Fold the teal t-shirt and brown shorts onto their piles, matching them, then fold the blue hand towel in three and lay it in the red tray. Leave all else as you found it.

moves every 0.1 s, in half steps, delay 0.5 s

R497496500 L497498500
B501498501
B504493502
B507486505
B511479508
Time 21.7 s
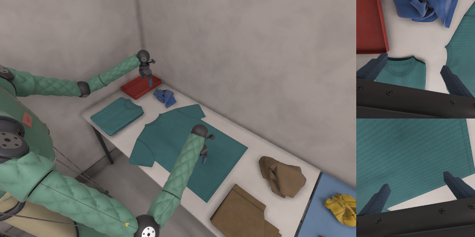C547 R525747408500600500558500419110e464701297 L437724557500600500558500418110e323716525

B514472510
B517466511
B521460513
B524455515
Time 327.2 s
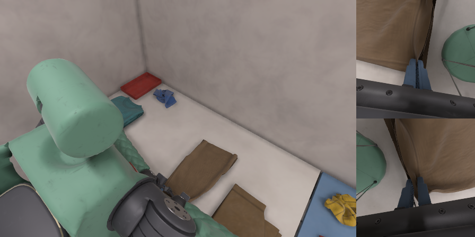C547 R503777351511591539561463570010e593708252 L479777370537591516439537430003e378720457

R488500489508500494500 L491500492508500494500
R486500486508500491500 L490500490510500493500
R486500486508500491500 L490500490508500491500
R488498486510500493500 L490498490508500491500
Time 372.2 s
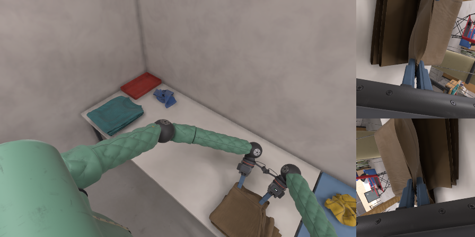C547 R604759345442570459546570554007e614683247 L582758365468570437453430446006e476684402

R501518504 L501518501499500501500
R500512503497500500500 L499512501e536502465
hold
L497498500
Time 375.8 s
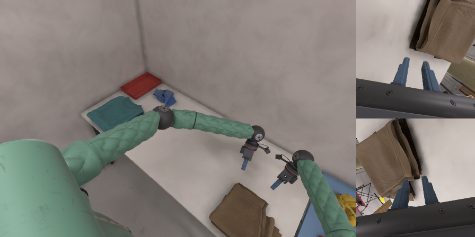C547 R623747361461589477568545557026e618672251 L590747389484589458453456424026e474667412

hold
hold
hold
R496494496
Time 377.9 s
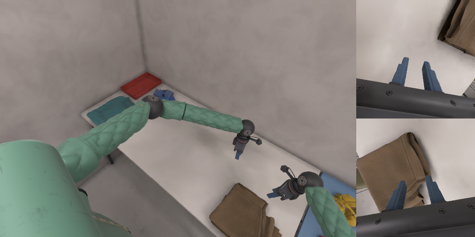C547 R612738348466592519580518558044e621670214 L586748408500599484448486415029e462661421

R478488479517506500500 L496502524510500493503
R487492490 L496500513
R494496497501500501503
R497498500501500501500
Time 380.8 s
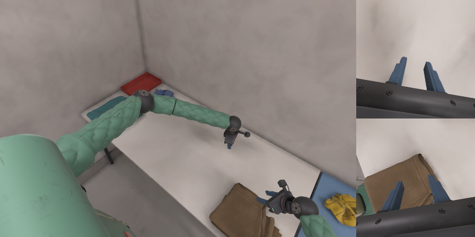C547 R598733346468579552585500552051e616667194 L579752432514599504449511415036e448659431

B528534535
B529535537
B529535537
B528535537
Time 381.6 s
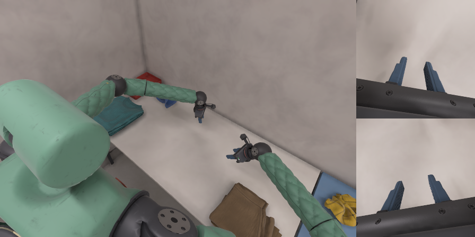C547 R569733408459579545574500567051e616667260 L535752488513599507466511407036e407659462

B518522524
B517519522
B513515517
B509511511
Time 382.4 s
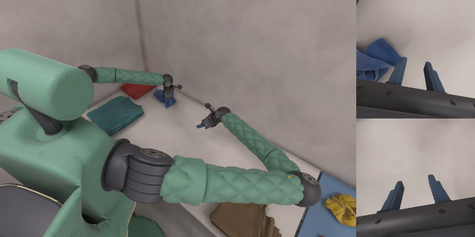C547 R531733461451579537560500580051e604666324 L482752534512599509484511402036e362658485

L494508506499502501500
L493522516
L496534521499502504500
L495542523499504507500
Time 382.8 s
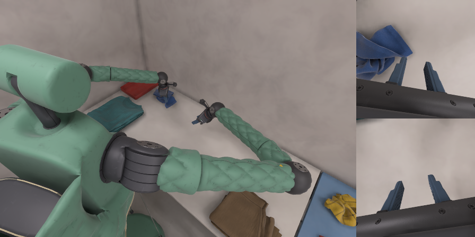C547 R525733467450579536559500581051e602666332 L475752539512599509486511402036e356658487

L495546520497506509500
L496546516497506509500
L496546510500504508500e561530486
L494550506499504507500e561532483
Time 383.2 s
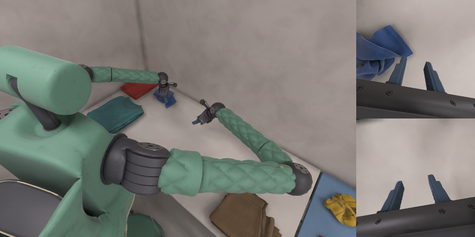C547 R526733467450579536559500581051e602667332 L475754540511599508485510402036e357660487

L494550506e556538482
L496550501500502503500
L496538499
L499526496
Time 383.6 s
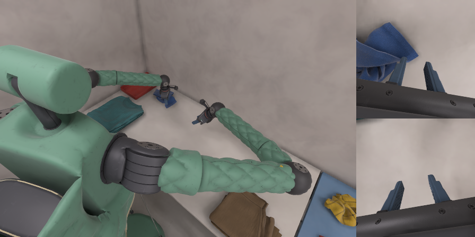C547 R526733467450579536559500581051e602667332 L475765545505600506481507402036e365666485

L499508499
hold
hold
hold
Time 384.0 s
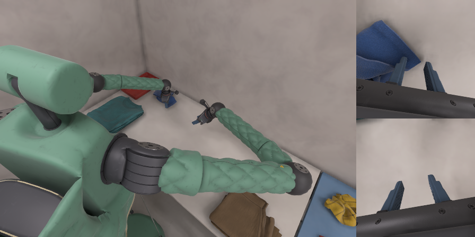C547 R526733467450579536559500581051e602667332 L474776546502600505478505403036e372671483

hold
L497498500500500500494
L499498501500500500488
L499498504
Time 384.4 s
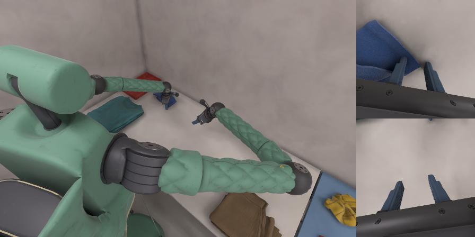C547 R526733467450579536559500581051e602666332 L474780546501600505478505403036e374673482

L499498504500500500482
L499498501
L499498501500500500476
L499498501
L499500501500500500494
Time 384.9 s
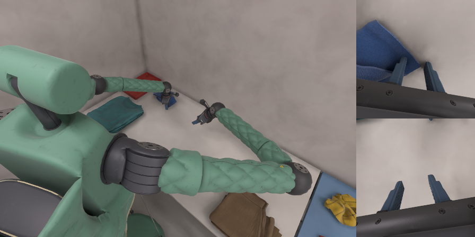C547 R526733467450579536559500581051e602667332 L475780547501600505478505403036e374673482

L500498506500500500494
L500498506
L499500504
hold
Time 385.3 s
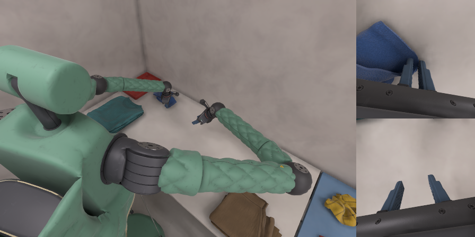C547 R526733467450579536559500581051e602667332 L475780548501600505478505403012e375674481

hold
hold
L500482497
L500462497
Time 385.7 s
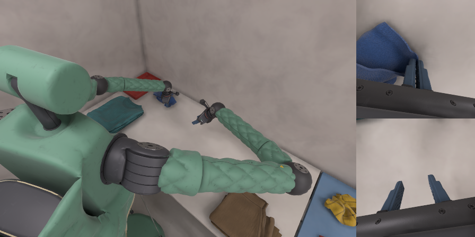C547 R526733467450579536559500581051e602667332 L475780549501600505478505403004e377674481

L501438496e509474508
L501422493499500499500e499466510
L503418489497500497500e499470510
L501422484497500497500e497472509
L501422482497500497500e496474507
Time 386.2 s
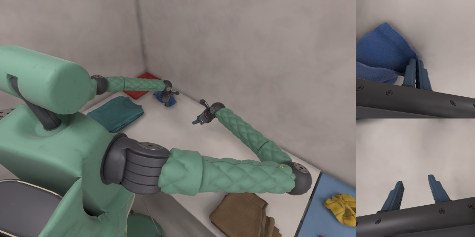C547 R526733467450579536559500581051e602667332 L475778549501600505478505403004e376673481

L501420482496500496495e496474507
L501422476e494474506
L500422475496500496500e492474506
L500424472494500497500e496478504
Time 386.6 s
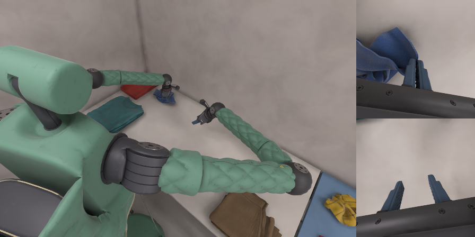C547 R526733467450579536559500581051e602667332 L476763548502600504478504403004e371665485

L500424475494500497500e499478504
L500424475e497476503
L500424475497500497500e499472504
L498424473499500496500
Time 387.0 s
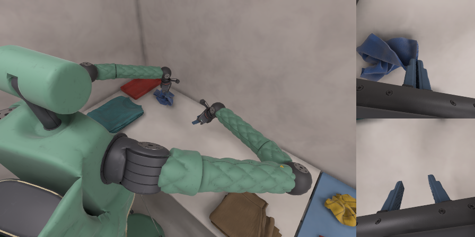C547 R526733467450579536559500581051e602667332 L477746543505600502478503402002e364657487

L498424470
L498426470497500497500
L495428470497500497500
L495426470e496470501
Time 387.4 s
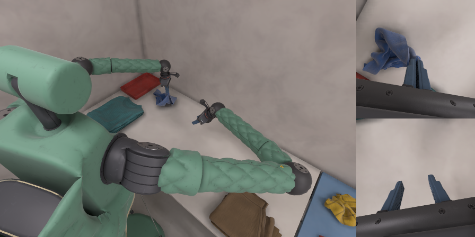C547 R526733467450579536559500581051e602667332 L477730538507600499478501402002e359649489

L495424468500500497500e500470503
L495428468e499474501
L495428468497500497500e501476501
L495428468497502497500e497478500
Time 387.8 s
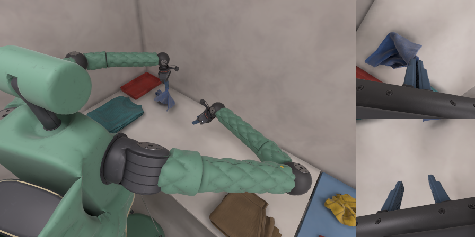C547 R526733467450579536559500581051e602667332 L477714532509600498478500402002e353642490

L495424468499500496500e497476500
L494428466e499478501
L494426469499500499500e503476500
Re497508511 L495430468e506476500
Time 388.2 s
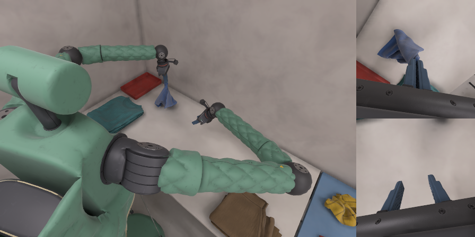C547 R526733467450579536559500581051e602667332 L477699525511599498478501402002e349634490

L495426468e508472500
L492424468e504470499
L492424468e504472499
L491428469e507472498
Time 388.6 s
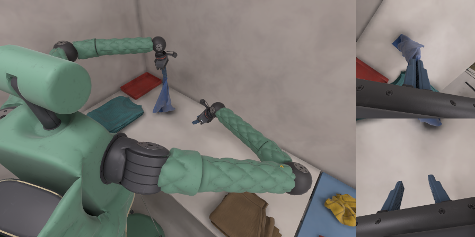C547 R526733467450579536559500581051e602666332 L476683519513599498478501402002e345627490

L492430470
L493442476
L495462482
L496480490
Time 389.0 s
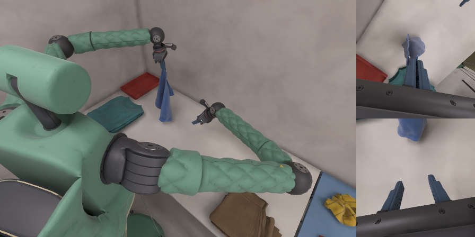C547 R526733467450579536559500581051e602666332 L475667512513599497478500402002e343619490

hold
hold
hold
hold
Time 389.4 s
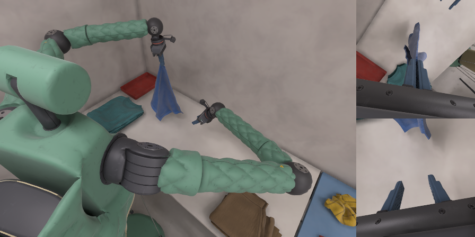C547 R526733467450579536559500581051e602666332 L474655506513599497478500402002e342612489

hold
L496496499
L494496500
hold
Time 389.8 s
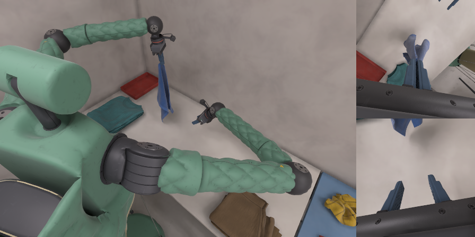C547 R526733467450579536559500581051e602666332 L474653506513599497478500402002e342611489

hold
hold
hold
hold
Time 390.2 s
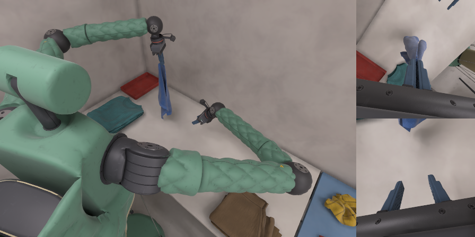C547 R526733467450579536559500581051e602666332 L474653506513599497478500402002e342611489

L496496496
hold
hold
hold
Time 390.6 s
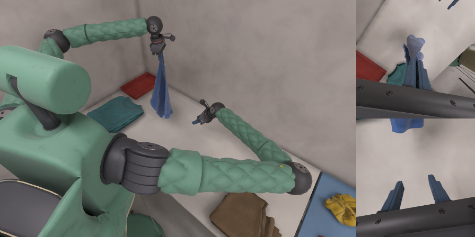C547 R526733467450579536559500581051e602666332 L474653506513599497478500402002e341612489

hold
hold
hold
hold
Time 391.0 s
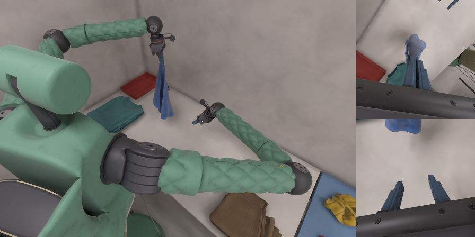C547 R526733467450579536559500581051e602666332 L474653506513599497478500402002e341611489

hold
hold
hold
hold
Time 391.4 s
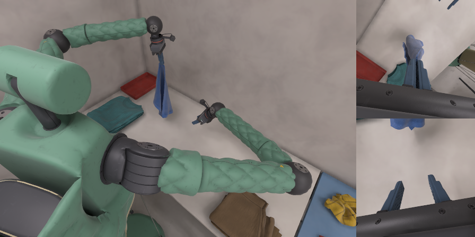C547 R526733467450579536559500581051e602666332 L474653506513599497478500402002e341611489

hold
hold
hold
hold
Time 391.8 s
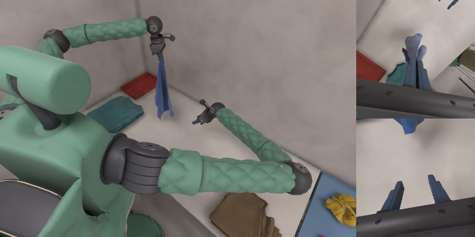C547 R526733467450579536559500581051e602666332 L474653506513599497478500402002e341611489

hold
hold
hold
hold
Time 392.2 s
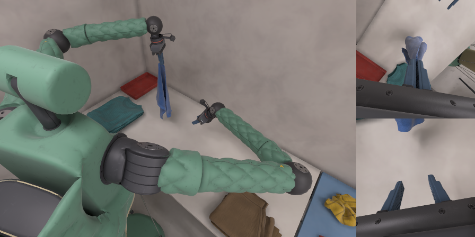C547 R526733467450579536559500581051e602666332 L474653506513599497478500402002e341611489

hold
hold
hold
hold
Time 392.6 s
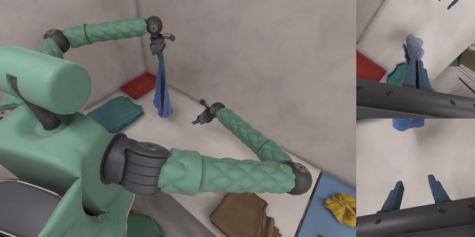C547 R526733467450579536559500581051e602666332 L474653506513599497478500402002e341611489

hold
hold
hold
hold
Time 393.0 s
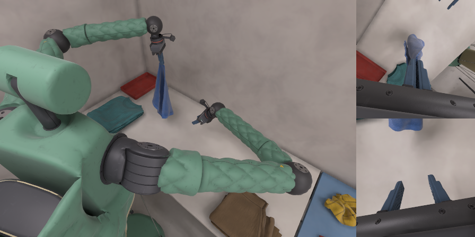C547 R526733467450579536559500581051e602666332 L474653506513599497478500402002e341611489

hold
hold
hold
hold
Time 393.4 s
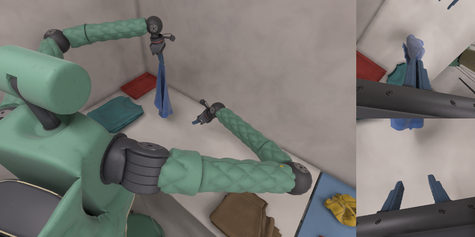C547 R526733467450579536559500581051e602666332 L474653506513599497478500402002e341611489

hold
hold
hold
hold
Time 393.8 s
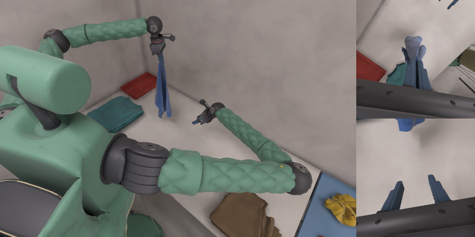C547 R526733467450579536559500581051e602666332 L474653506513599497478500402002e341611489

hold
hold
hold
hold
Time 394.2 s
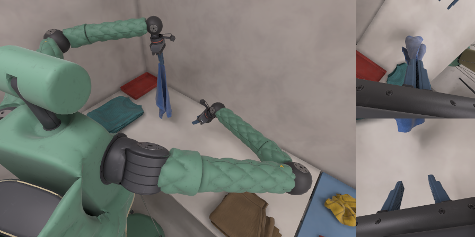C547 R526733467450579536559500581051e602666332 L474653506513599497478500402002e341611489

hold
hold
hold
hold
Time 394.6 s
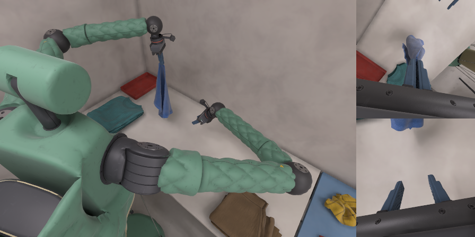C547 R526733467450579536559500581051e602666332 L474653506513599497478500402002e341611489

hold
hold
hold
hold
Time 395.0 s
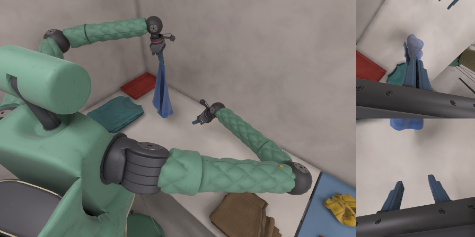C547 R526733467450579536559500581051e602666332 L474653506513599497478500402002e341611489

hold
hold
hold
hold
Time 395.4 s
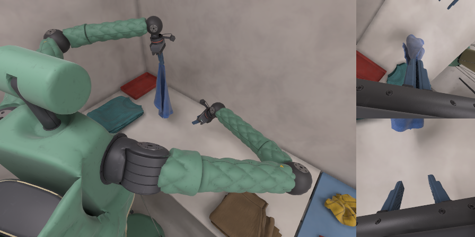C547 R526733467450579536559500581051e602666332 L474653506513599497478500402002e341611489

hold
hold
hold
hold
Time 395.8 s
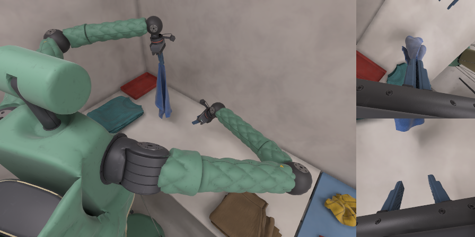C547 R526733467450579536559500581051e602666332 L474653506513599497478500402002e341611489

hold
hold
hold
hold
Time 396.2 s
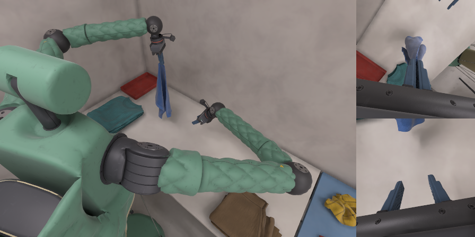C547 R526733467450579536559500581051e602666332 L474653506513599497478500402002e341611489

hold
hold
hold
hold
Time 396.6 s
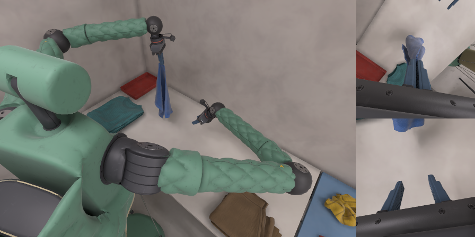C547 R526733467450579536559500581051e602666332 L474653506513599497478500402002e341611489

hold
hold
R497496500501500501500 L497496497501506499500
R496496501503498503500 L494496497503514500500
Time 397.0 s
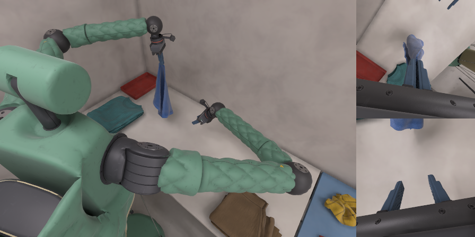C547 R526733467450579536559500581051e602666332 L474653506513599497478500402002e341611489

R496496504503496506500 L494496497503522503500
R496496507504496507500 L493496496503526503500
R496498507506496508500 L493498496504528504500e513502501
R496498507506496508500 L491498497506530503500e513500501
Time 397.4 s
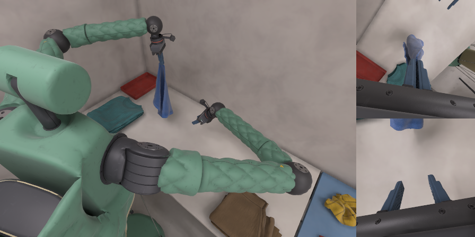C547 R526733467450579536559500581051e602666332 L474653506513599497478500403002e341611489

R494496506506496508500 L493496496506530503500
R494496506504498507500 L491496497504528504500
R494496509504498507500 L491496497504528504500
R494496509506496508500 L491498497504528501500
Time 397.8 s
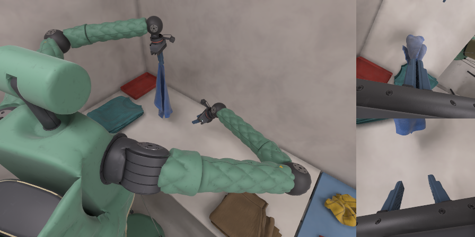C547 R525733468446575537556500583051e602667332 L473653505511599497462502408002e342612489

R496498507506496508500 L493498496504530501500
R496498507506496506500 L491496494504530504500
R496496507506496506500 L491496494504528504500e513498501
R494496509506496508500 L491496497506528503500
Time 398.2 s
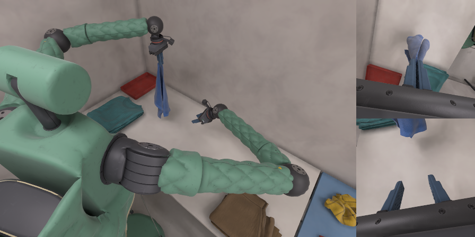C547 R525733470440570538554501584051e601669332 L472653505508600499442504418002e342611489

R493496507506496508500 L491496497506528503500
R493498507504496507500 L491498497506530503500
R496496507504496507500 L491498497503528503500
R496496507506496508500 L491496497503528503500
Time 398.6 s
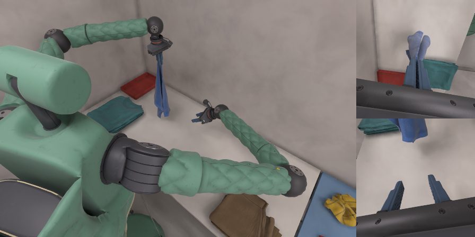C547 R524733472435565539552500586051e600672333 L471653505506600501426505433002e342611489

R494498509506498508500 L491496497504530501500
R494496509504498510500 L491496494503530500500
R494496509504496510500 L491498494501528501500e507504501
R496496510506496508500 L490498496501528501500e507504501
